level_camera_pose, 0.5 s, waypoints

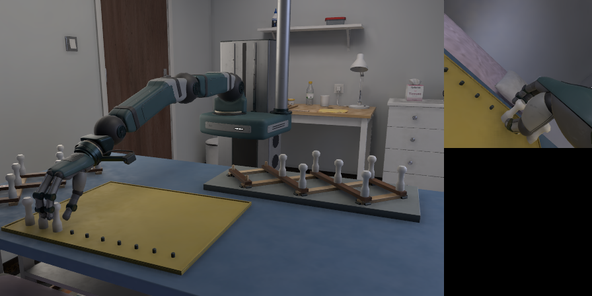R -345 304 742, -18 91 -36, -41 -41 -82, 33, tips 15 23 124, 24 71 125, 6 71 125. Base. Camera 1127, 0 22 98, 100 1 0
R414576436482591464459459418033t500500500i500500500m500500500 B500500500

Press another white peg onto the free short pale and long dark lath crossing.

R414576436482591463460459418014t500508501i500489500m501490500
